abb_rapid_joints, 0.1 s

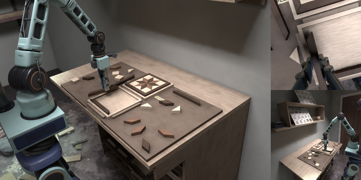R joints -28 26 -10 121 8 33 14, 418 128 87, 0 -1 -100, -3 -100 1, 18. Torso joints 439. Base. Camera -132 -950 736, 49 71 -50, 78 -61 -10
MoveAbsJ [-27.5,26.5,-10.4,120.9,7.5,33.3,13.5], vmax, fine, tool0;
g_MoveTo 18.4;
Set_torso [439.1];
Set_base [0.0,0.0,0.0];

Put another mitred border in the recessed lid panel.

MoveAbsJ [-22.4,24.7,-10.8,123.3,7.1,31.5,8.2], vmax, fine, tool0;
g_MoveTo 10.6;
Set_base [0.0,0.1,0.0];
